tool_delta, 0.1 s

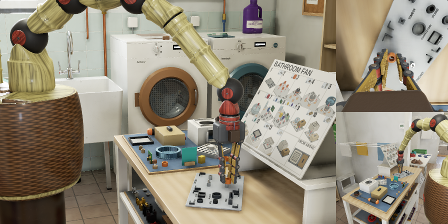R 191 571 1460, 0 100 0, -95 0 -32, 19. Base. Camera 616, 0 24 97, 100 0 0

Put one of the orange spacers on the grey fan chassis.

R501501504500500500491 B500500500
